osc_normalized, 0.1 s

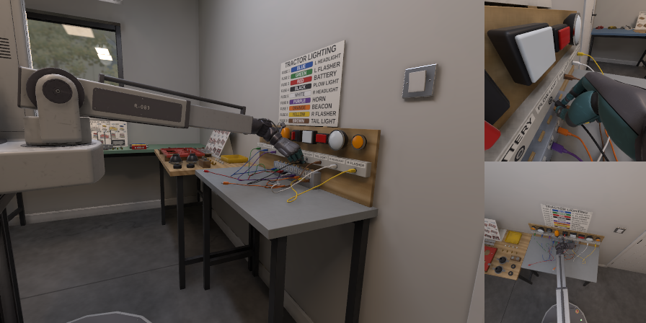R 920 -60 898, 62 -10 -77, -16 -99 0, 0, tips 20 40 122, 16 62 122, 7 32 69, -8 29 64, -17 31 56. Base. Camera 88 -805 1074, 56 81 -17, 83 -56 2

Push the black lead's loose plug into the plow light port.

[0.008, -0.002, 0.001, 0.000, 0.000, 0.000, 1.00, -0.001, 0.009, -0.004, 0.000, 0.000, 0.000, 0.000, 0.000, 0.000, 0.000, 0.000, 0.000, 0.000, 0.000, 0.000, 0.000, 0.000, 0.000]
